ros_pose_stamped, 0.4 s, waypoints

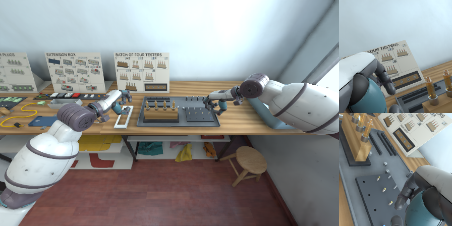R 711 -252 78, 1 1 -100, 77 64 1, 4, tips 24 40 133, 27 76 136, 9 54 93. L 702 218 134, 45 -40 -80, -85 7 -52, 10, tips 24 -36 133, 26 -80 135, 9 -54 92. Base. Head 0 45. Camera 231 0 545, 71 0 -71, 0 -100 0
right_pose: {position: {x: 0.7113, y: -0.2516, z: 0.0783}, orientation: {x: 0.422, y: 0.907, z: 0.005, w: 0.003}}
right_gripper: {position: 0.0038}
right_thumb: {thumb_x: 0.0240, thumb_y: 0.0405, thumb_z: 0.1330}
right_index: {index_x: 0.0269, index_y: 0.0756, index_z: 0.1357}
right_middle: {middle_x: 0.0087, middle_y: 0.0538, middle_z: 0.0930}
left_pose: {position: {x: 0.7025, y: 0.2181, z: 0.1345}, orientation: {x: -0.606, y: 0.730, z: -0.312, w: 0.049}}
left_gripper: {position: 0.0104}
left_thumb: {thumb_x: 0.0238, thumb_y: -0.0363, thumb_z: 0.1332}
left_index: {index_x: 0.0265, index_y: -0.0800, index_z: 0.1352}
left_middle: {middle_x: 0.0087, middle_y: -0.0542, middle_z: 0.0924}
base: {forward: 0.0000, left: 0.0000, turn_left: 0.000}
head: {pan: 0.000, tilt: 0.786}

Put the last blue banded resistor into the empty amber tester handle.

right_pose: {position: {x: 0.7110, y: -0.2613, z: 0.0507}, orientation: {x: 0.422, y: 0.907, z: 0.004, w: 0.003}}
right_gripper: {position: 0.0036}
right_thumb: {thumb_x: 0.0241, thumb_y: 0.0406, thumb_z: 0.1330}
right_index: {index_x: 0.0269, index_y: 0.0757, index_z: 0.1358}
right_middle: {middle_x: 0.0087, middle_y: 0.0539, middle_z: 0.0931}
left_pose: {position: {x: 0.7029, y: 0.2183, z: 0.1340}, orientation: {x: -0.606, y: 0.730, z: -0.312, w: 0.049}}
left_thumb: {thumb_x: 0.0239, thumb_y: -0.0358, thumb_z: 0.1332}
left_middle: {middle_x: 0.0080, middle_y: -0.0540, middle_z: 0.0920}
base: {forward: 0.0001, left: 0.0000, turn_left: 0.000}
